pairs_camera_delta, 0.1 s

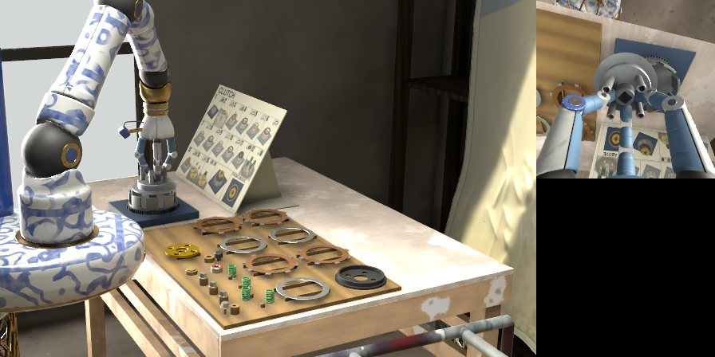R -275 -16 2070, -1 96 29, -15 -29 95, 19, tips 0 -23 146, 18 10 146, -7 5 142. Base. Camera 708, 1 -96 -29

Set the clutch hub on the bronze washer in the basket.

position x=-11 y=-12 z=+39 rotation rx=+0.4 ry=+6.3 rz=+1.7 grip=-15 thumb thumb_x=+0 thumb_y=+12 thumb_z=-5 index index_x=-13 index_y=-14 index_z=-9 middle middle_x=+1 middle_y=-1 middle_z=-1 | base forward=+0 left=+0 turn_left=+0.0
